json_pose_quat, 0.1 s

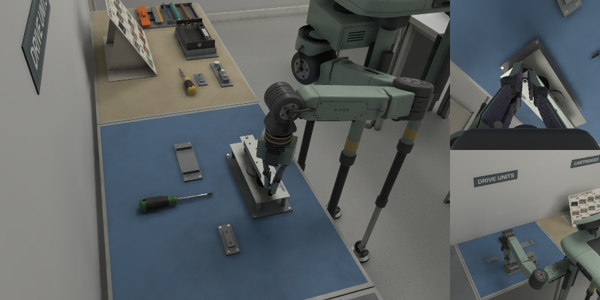R 505 368 103, 0 0 -100, 80 -60 0, 8. Base. Camera 831 999 814, -23 -72 -66, -96 28 2
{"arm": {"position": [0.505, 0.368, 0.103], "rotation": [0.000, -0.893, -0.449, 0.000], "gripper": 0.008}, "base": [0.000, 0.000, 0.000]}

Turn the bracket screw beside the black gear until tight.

{"arm": {"position": [0.508, 0.365, 0.102], "rotation": [0.001, -0.977, -0.211, 0.000], "gripper": 0.000}}
